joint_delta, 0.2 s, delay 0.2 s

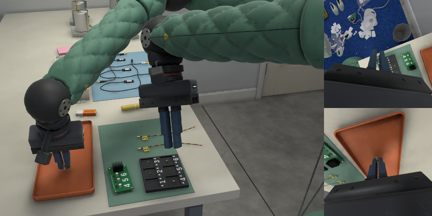R joints 100 15 -116 64 -81 87 -37, 972 -110 31, -3 -27 -96, 99 -14 0, 5. L joints 113 22 -113 101 97 -98 121, 756 53 153, 6 47 -88, 75 -61 -27, 9. Torso joints 538. Camera 959 600 571, -27 -82 -50, -95 32 0

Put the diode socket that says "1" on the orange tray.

R491496498495496492502495 L541453397520501456830501
